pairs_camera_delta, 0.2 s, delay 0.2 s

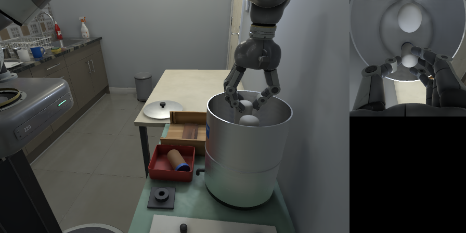R 208 -43 617, -3 87 50, -98 -13 17, 40, tips 0 -27 175, 30 16 175, 0 36 179, -30 16 175. Base. Camera 547, -4 -87 -49

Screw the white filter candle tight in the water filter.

position x=-1 y=+2 z=+0 rotation rx=+0.2 ry=+3.9 rz=+2.2 grip=-13 thumb thumb_x=+0 thumb_y=-1 thumb_z=+0 index index_x=+0 index_y=+1 index_z=+0 middle middle_x=+0 middle_y=+1 middle_z=+0 ring ring_x=+0 ring_y=+1 ring_z=+0 | base forward=+0 left=+0 turn_left=+0.0
